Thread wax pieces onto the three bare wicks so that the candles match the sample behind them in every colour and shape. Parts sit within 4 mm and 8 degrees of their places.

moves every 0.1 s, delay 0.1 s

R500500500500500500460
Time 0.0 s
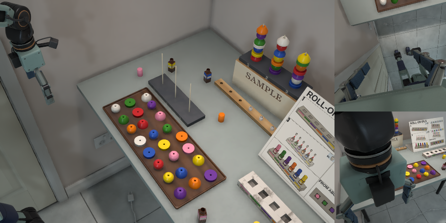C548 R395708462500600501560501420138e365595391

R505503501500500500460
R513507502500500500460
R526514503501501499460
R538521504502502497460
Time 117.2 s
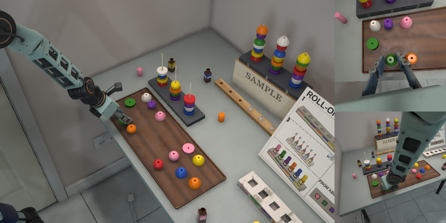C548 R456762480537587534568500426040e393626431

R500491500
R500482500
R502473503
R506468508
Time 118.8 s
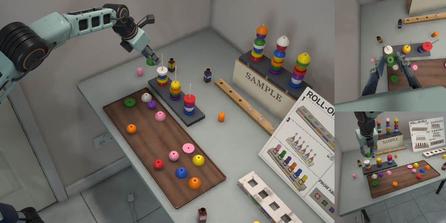C548 R485717517536587534568500427040e413635422

R515486520
R511490515
R507494509
R505496506
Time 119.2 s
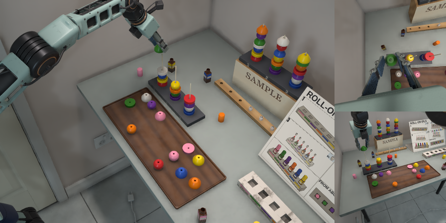C548 R491711525536587534568500427040e414648431

R503498503
hold
hold
hold
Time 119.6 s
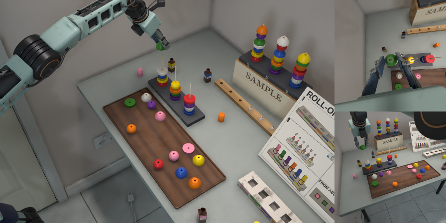C548 R493710527537587534568500427040e414651433

hold
R501507500
R501514500
R501517500
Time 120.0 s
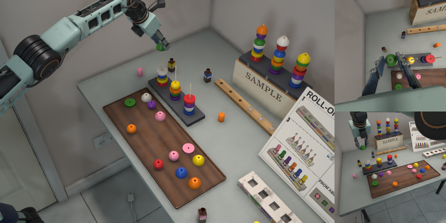C548 R493712527537586534568500427040e414651433

R500514500
R500511500
R500510500
R500515500
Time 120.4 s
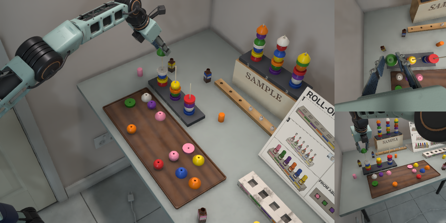C548 R493718527537586534568500427040e415652433

R500522500
R500530500
R500534500
R500530500
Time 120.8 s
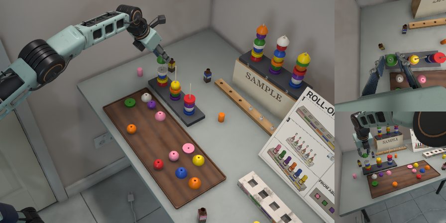C548 R493728527537587534568500427040e416655433

R499524500
R500515500
R500510500500500500510
hold
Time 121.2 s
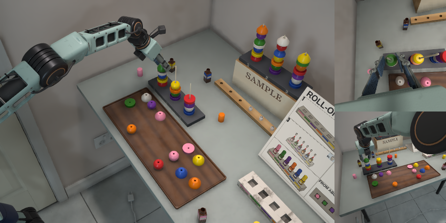C548 R493738527537586534568500427040e417659434

hold
hold
hold
hold
R499492499
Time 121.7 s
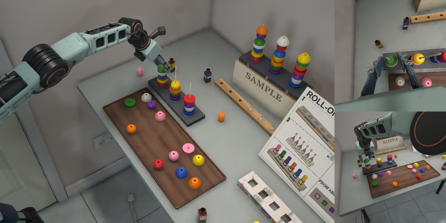C548 R493738527537586534568500427050e417659434

R499483498
R497479494e502484492
R494482488
R493489473500501500500
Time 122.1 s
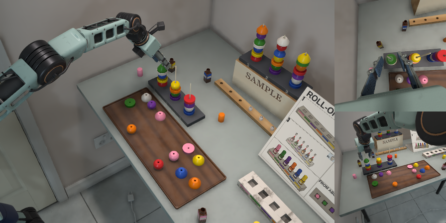C548 R492732525537586534568500427050e417655432

R493496458500503500500
R498504449499505501500
R505510447499508501500
R510515448500510501500
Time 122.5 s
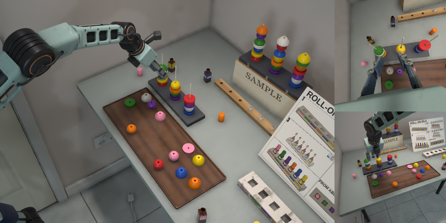C548 R490731507539586532563500423050e416638421

R512515448500511501500
R513515448499512501500
R514515448499513500500
R513515448499514500500
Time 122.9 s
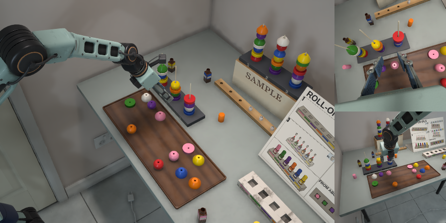C548 R496738484544586525549500413050e415630414

R511513448499514500500
R510512448499514500500
R510511448499513500500
R510511447499512501500
